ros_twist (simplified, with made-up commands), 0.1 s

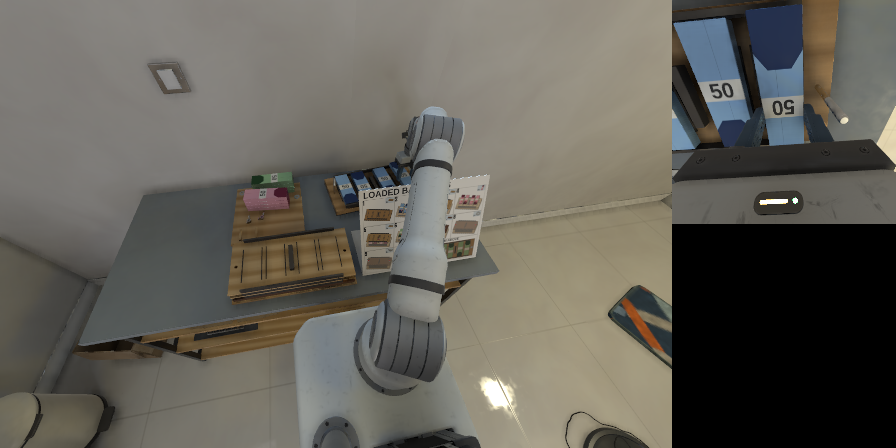R 700 -293 71, 0 0 -100, 10 -99 0, 49. Base. Head -10 53. Camera -4 137 755, 59 -11 -80, -18 -98 0

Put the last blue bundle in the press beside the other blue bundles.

twist: {linear: {x: 0.000, y: 0.000, z: 0.000}, angular: {x: 0.00, y: 0.00, z: 0.00}}
gripper: {position: 0.048}
cmd_vel: {linear: {x: 0.000, y: 0.000}, angular: {z: 0.00}}
head: {pan: 0.00, tilt: 0.00}
